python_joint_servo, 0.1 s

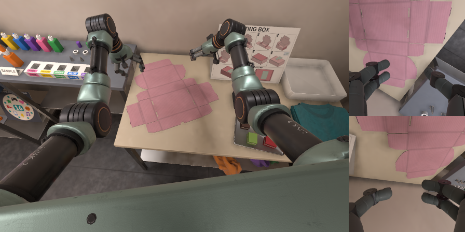R joints 49 6 51 27 -74 -112, 755 -212 209, 45 35 -82, -34 92 20, 45, tips 0 -31 130, 12 30 130, -12 30 130. L joints 52 -8 55 7 -98 -70, 679 110 224, 11 -22 -97, -21 95 -24, 59, tips 0 39 146, 12 -38 147, -12 -37 146. Torso joints 816. Base. Camera 121 -9 760, 48 -6 -87, -13 -99 0
right.servo_j([0.855, 0.102, 0.889, 0.471, -1.289, -1.955])
right.gripper.move(0.045)
right.move_thumb(0.000, -0.031, 0.130)
right.move_index(0.012, 0.030, 0.130)
right.move_middle(-0.012, 0.030, 0.130)
left.servo_j([0.902, -0.143, 0.954, 0.120, -1.716, -1.218])
left.gripper.move(0.059)
left.move_thumb(0.000, 0.039, 0.146)
left.move_index(0.012, -0.038, 0.147)
left.move_middle(-0.012, -0.037, 0.146)
torso.move(0.816)
base.move(0.000, 0.000, 0.000)

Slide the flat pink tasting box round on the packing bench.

right.servo_j([0.854, 0.102, 0.900, 0.469, -1.298, -1.950])
right.move_thumb(0.000, -0.031, 0.129)
right.move_index(0.012, 0.030, 0.131)
right.move_middle(-0.012, 0.030, 0.131)
left.servo_j([0.904, -0.143, 0.961, 0.121, -1.726, -1.217])
left.gripper.move(0.060)
left.move_index(0.012, -0.038, 0.146)
left.move_middle(-0.012, -0.038, 0.146)
torso.move(0.791)
